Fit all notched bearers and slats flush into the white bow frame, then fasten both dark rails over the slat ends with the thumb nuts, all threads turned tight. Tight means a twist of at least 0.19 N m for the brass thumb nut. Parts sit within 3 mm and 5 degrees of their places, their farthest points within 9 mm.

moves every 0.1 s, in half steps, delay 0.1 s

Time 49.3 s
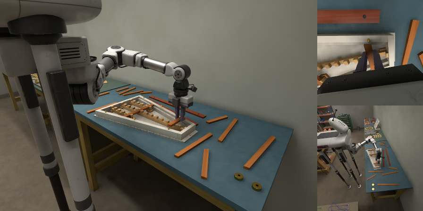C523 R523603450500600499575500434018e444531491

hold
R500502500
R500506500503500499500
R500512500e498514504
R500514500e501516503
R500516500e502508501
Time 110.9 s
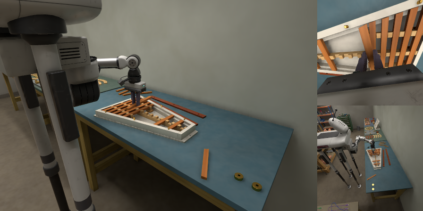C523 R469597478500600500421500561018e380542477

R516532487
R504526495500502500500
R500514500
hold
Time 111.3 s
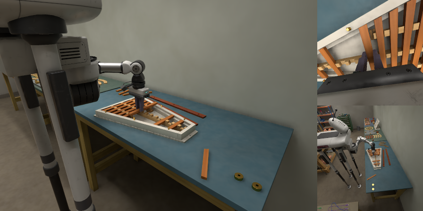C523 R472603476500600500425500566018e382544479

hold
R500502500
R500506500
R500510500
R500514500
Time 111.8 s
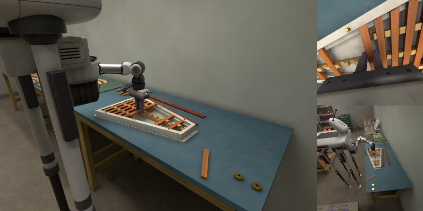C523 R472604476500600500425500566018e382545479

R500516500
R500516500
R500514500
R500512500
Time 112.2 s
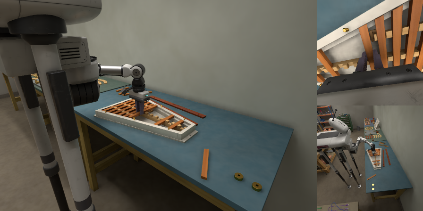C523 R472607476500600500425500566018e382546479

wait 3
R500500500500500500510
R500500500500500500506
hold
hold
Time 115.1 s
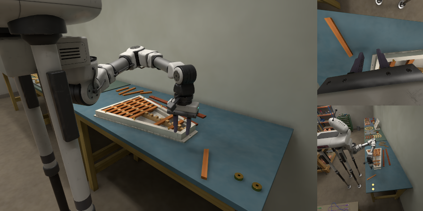C523 R524595402499600500407499536037e478530478

R569504399499488497500
R563512409499490497500
R549528432498492499500
R535542454
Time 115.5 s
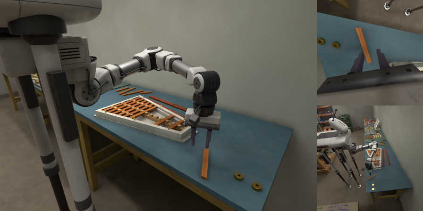C523 R537598383499600500404499529037e496531463

R518546477
R506540492501500498500
R500522500
R499508502
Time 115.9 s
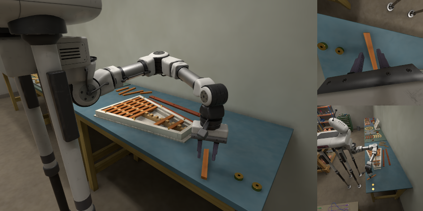C523 R539606380499600500404499528037e500534460

hold
hold
R500514500
R500528500497500501500
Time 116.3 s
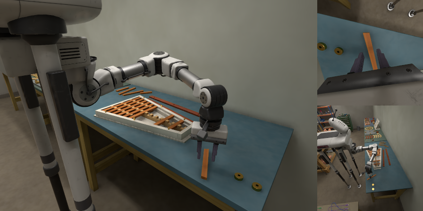C523 R539607380500600500404500528037e500535460

R500540500
R500542500
R500536500
R500526500
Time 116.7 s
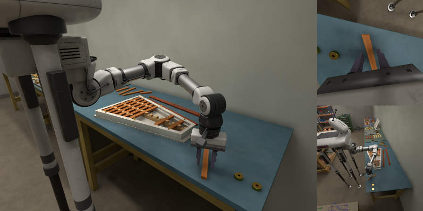C523 R539615380499600499404499528037e500539460

hold
R500504500
hold
R500500500500500500463
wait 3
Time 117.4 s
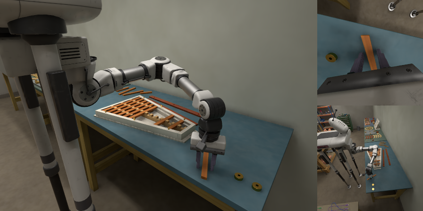C523 R539616380499600499404499528037e500540460

hold
hold
hold
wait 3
R500480500
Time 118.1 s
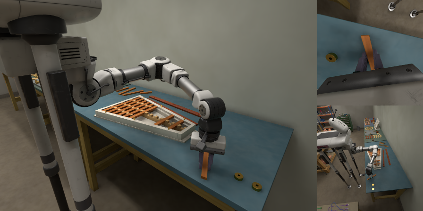C523 R539616380499600499404499528018e500540460

R500456500
R498428504
R493414510500496500500
R484418539500478500500
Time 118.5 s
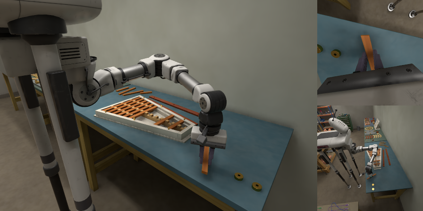C523 R539606381499600499404500528018e498533461

R471436568500456500500
R465462587500436500500
R462484590502428501500
R465496587501424503500
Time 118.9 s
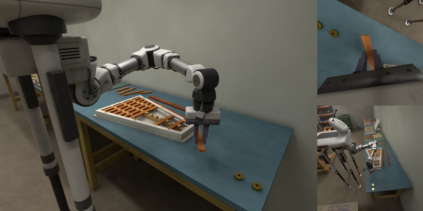C523 R533594395500600499400500494018e484526473

R467500584499422502500e420490551
R467500582500420500500e420492544
R467502582500420500500
R468500580500420500500
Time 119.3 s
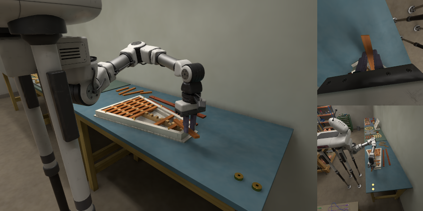C523 R526594412500600499418500442018e467524482

R467500577500422500500
R467500577502422501500
R469502578502420501500
R469500578500420500500
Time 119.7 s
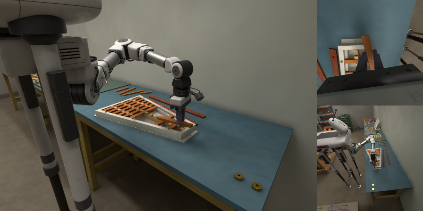C523 R520594428500600499462500408018e450520487

R468500580500420500500
R465500581500422500500
R467500582502422501500e424506509
R466500585502422501500e424526511
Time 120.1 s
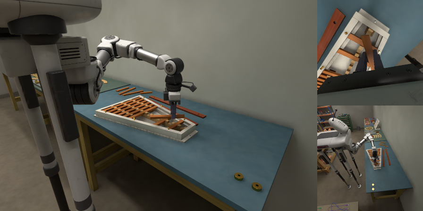C523 R513594444501600500518499402018e434519489

R466502585500424500500
R465508583500430500500
R468514575500440500500
R474528561502460501500
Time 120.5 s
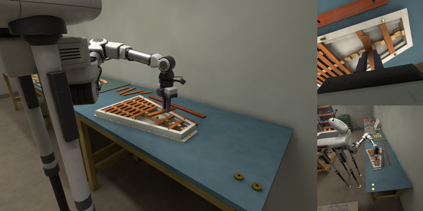C523 R506595461500600500565500424018e420521489

R484538543502478501500
R492536523
R497526507
R498514499
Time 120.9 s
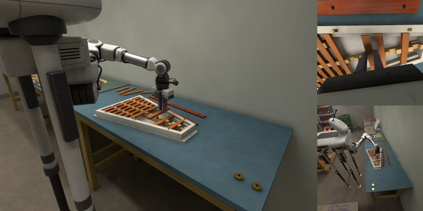C523 R503602469500600501575500434018e417524489

R501506498
hold
hold
R500502500498500499500
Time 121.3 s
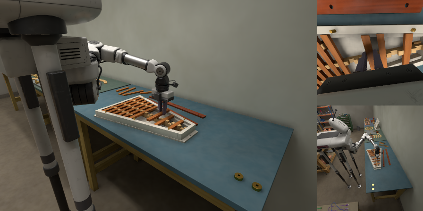C523 R503603469500600501575500434018e417524489

R500506500
R500510500
R500514500
R500516500
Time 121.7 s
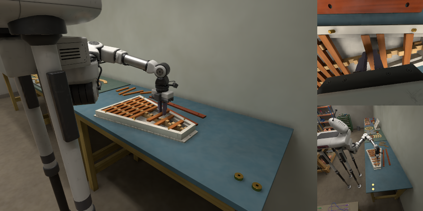C523 R503605469500600500575500434018e417525489

R501516498
R500514500
R500512500
hold
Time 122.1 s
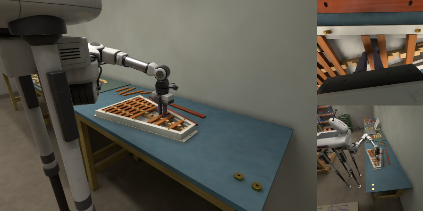C523 R503608469500600500575500434018e418527490

hold
hold
R500500500499498502510
R500500500499498502506
R500500500500500500500
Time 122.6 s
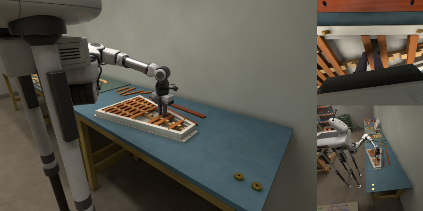C523 R503608469500600500575500434018e418527490

hold
hold
hold
hold
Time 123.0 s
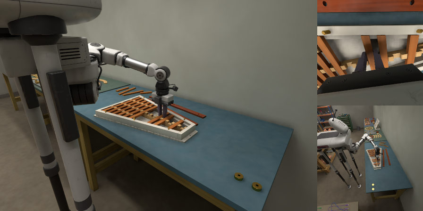C523 R503608469500600500575500434024e418527490

hold
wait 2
R500482500
R500460500
R500440500
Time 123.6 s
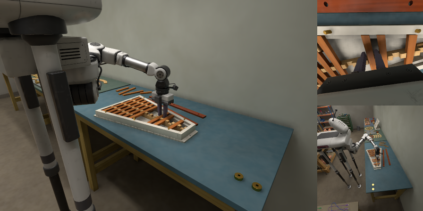C523 R503605469500600500575500434024e417525489

R500434500
R500456500
R500482500
hold
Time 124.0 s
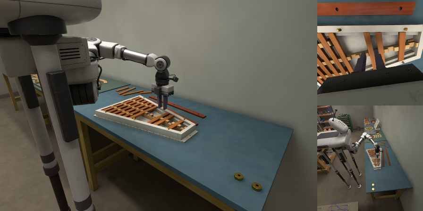C523 R503596469500600500575500434024e416521488

hold
hold
B501504500
B503512500
B506521500
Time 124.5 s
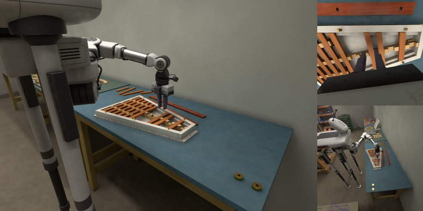C523 R502596470500600500575500434024e415520489

B508529501
B509534501
B510538501
B511539501
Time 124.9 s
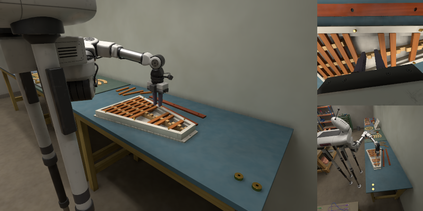C523 R494596482500600500575500434024e407520501

B511539501
B510536500
B508531500
B506525500
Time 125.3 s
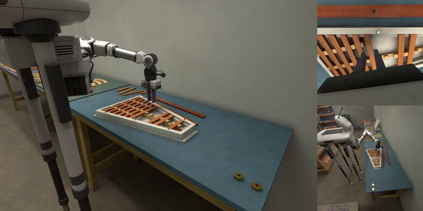C523 R485596495500600500575500434024e399521514

B504517501
hold
hold
hold
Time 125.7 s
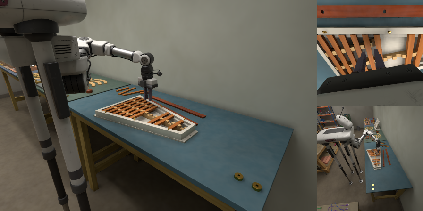C523 R483596499500600500575500434024e396521518

hold
hold
hold
hold
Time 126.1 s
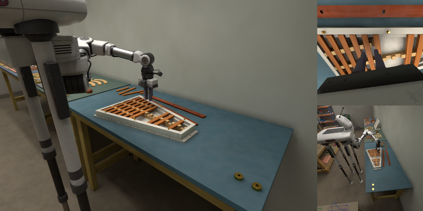C523 R483596499500600500575500434024e396521518

R497498523500502500513
R494494550500506500500
R491496581500510500500
R489498602500516500500
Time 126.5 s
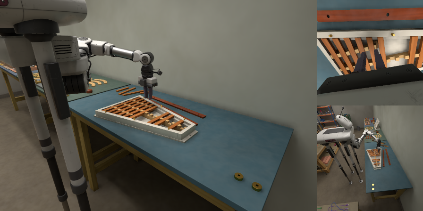C523 R482595508500600500573500431034e393522517

R488500621500520500500
R486500631500524500500
R484500634500526500500
R485498633502528501500
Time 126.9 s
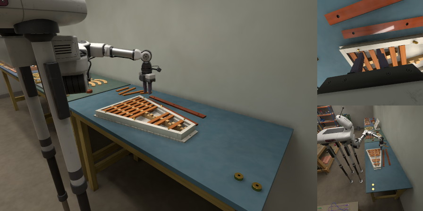C523 R479595534500600499561499421037e391526518

R487498633502528501500
R487498633502528501500
R487500633502526501500
R487500633503526499500
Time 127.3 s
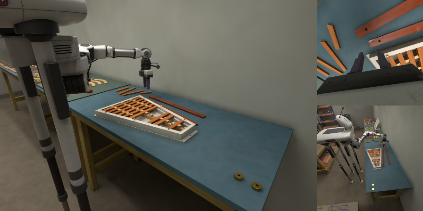C523 R476595561500600499545499410037e396531520

R488504630503524499500
R488510619500520500500
R492524596502514501500
R494538571502510501500
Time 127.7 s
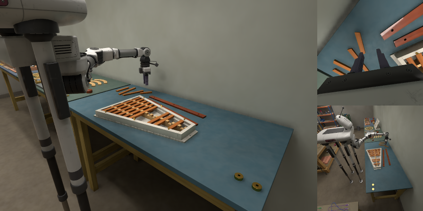C523 R473597585500600498532499405037e409536522

R499544539
R503540514
R503524503
hold
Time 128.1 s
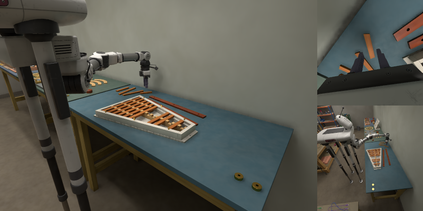C523 R472605590499600499529499404037e413541523

hold
hold
hold
R501514498
R501530498
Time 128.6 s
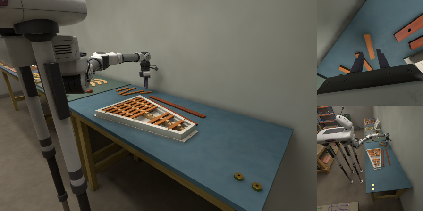C523 R473606590500600499529500404037e413542523

R500542500
R500540500501498498500
R500534500
R500524500
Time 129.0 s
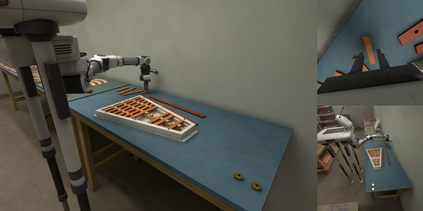C523 R473614590500600500530500405037e413545523

R500514500
hold
hold
R500500500500502500463
hold
